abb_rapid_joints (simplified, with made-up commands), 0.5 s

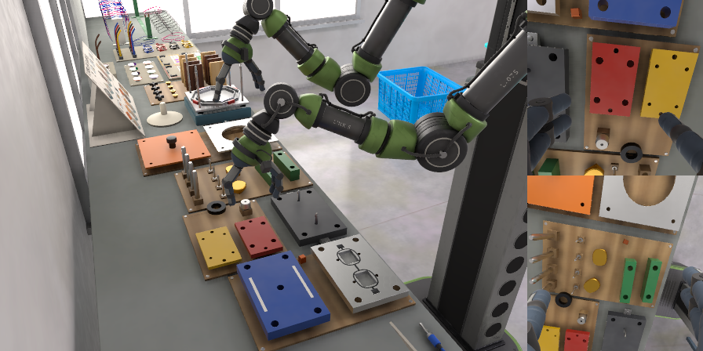R joints 24 19 118 24 -102 152, 535 -382 256, 1 -3 -100, -96 -26 0, 126, tips 0 -75 146, 12 74 147, -12 74 147. L joints -28 25 86 -18 -75 -153, 617 -26 139, 0 0 -100, 100 1 0, 87, tips 0 53 145, 12 -51 147, -12 -51 147. Torso joints 686. Base. Camera 884 830 737, -28 -81 -52, -94 34 -3
T_ROB_R: MoveAbsJ [24.4,18.6,117.9,23.8,-101.6,151.9], v10, fine, tool0;
T_ROB_R: g_MoveTo 126.1;
T_ROB_R: Set_thumb [0.0,-74.8,145.6];
T_ROB_R: Set_index [11.5,73.6,146.7];
T_ROB_R: Set_middle [-11.5,73.6,146.7];
T_ROB_L: MoveAbsJ [-27.8,24.6,86.2,-18.2,-74.9,-152.5], v10, fine, tool0;
T_ROB_L: g_MoveTo 87.0;
T_ROB_L: Set_thumb [0.0,52.8,145.5];
T_ROB_L: Set_index [11.5,-51.3,146.9];
T_ROB_L: Set_middle [-11.5,-51.3,146.9];
Set_torso [686.2];
Set_base [0.0,0.0,0.0];

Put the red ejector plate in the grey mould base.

T_ROB_L: MoveAbsJ [-27.6,21.7,76.2,-19.3,-62.4,-149.0], v200, fine, tool0;
T_ROB_L: g_MoveTo 87.3;
T_ROB_L: Set_thumb [0.0,53.0,145.1];
T_ROB_L: Set_index [11.5,-51.7,146.5];
T_ROB_L: Set_middle [-11.5,-51.7,146.5];
Set_base [-0.2,-0.1,0.0];
